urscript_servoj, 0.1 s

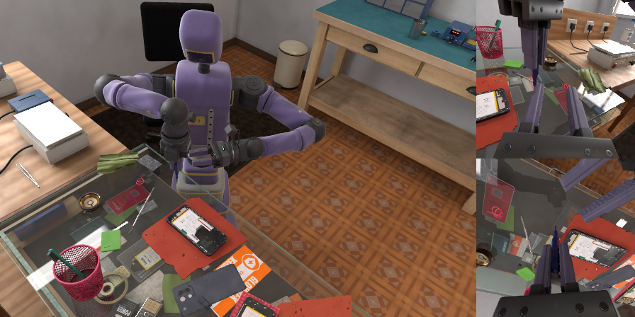R joints 130 25 -100 84 118 -98 72, 385 -69 122, 0 -1 -100, 24 97 -1, 9. L joints 80 58 -81 131 141 -3 118, 337 -22 103, 26 -97 0, -97 -26 0, 28. Torso joints 284. Camera 1036 -11 788, -71 11 -69, 7 99 9
servoj([2.2659, 0.4411, -1.7465, 1.4704, 2.0649, -1.7030, 1.2532]) # right
rq_move(221) # right
servoj([1.3970, 1.0169, -1.4144, 2.2907, 2.4695, -0.0549, 2.0554]) # left
rq_move(151) # left
set_torso([0.284])

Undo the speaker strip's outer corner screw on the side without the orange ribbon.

servoj([2.2571, 0.3762, -1.8272, 1.2792, 2.0604, -1.6911, 1.5466]) # right
rq_move(253) # right
servoj([1.3955, 1.0171, -1.4134, 2.2910, 2.4692, -0.0557, 2.0549]) # left
